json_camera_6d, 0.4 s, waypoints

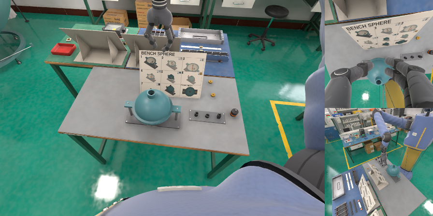R -13 -310 782, 0 58 82, 96 24 -17, 29, tips 0 -26 175, 15 25 177, -15 26 177. Head -13 55. Camera 871, 0 -57 -82
{"arm": {"position": [-0.013, -0.310, 0.782], "rotation": [0.295, -0.780, 0.552, 0.955, 0.243, -0.167], "gripper": 0.029, "thumb": [0.000, -0.026, 0.175], "index": [0.015, 0.025, 0.177], "middle": [-0.015, 0.026, 0.177]}, "head": [-0.233, 0.961]}

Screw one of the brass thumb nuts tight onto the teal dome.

{"arm": {"position": [0.076, -0.421, 0.818], "rotation": [0.412, -0.750, 0.518, 0.911, 0.338, -0.236], "gripper": 0.035, "thumb": [0.000, -0.030, 0.176], "index": [0.015, 0.028, 0.178], "middle": [-0.015, 0.029, 0.178]}, "head": [-0.233, 0.961]}
